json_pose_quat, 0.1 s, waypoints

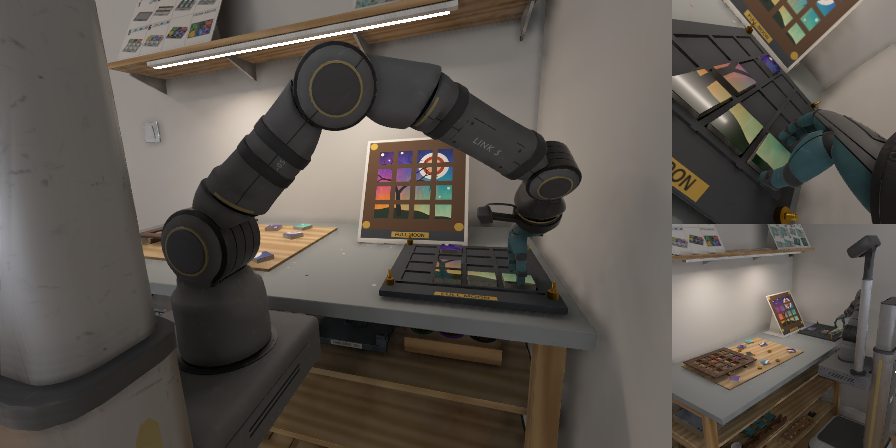R 338 -420 39, 0 0 -100, 100 0 0, 50, tips 12 8 105, 18 70 105, 3 71 105. Base. Camera -298 -327 273, 91 36 -22, 35 -93 -6
{"arm": {"position": [0.338, -0.420, 0.039], "rotation": [0.000, 0.707, 0.707, 0.000], "gripper": 0.050, "thumb": [0.012, 0.008, 0.105], "index": [0.018, 0.070, 0.105], "middle": [0.003, 0.071, 0.105]}, "base": [0.000, 0.000, 0.000]}

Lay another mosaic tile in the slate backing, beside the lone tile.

{"arm": {"position": [0.344, -0.407, 0.069], "rotation": [0.000, 0.704, 0.710, 0.000]}, "base": [0.000, -0.001, 0.000]}
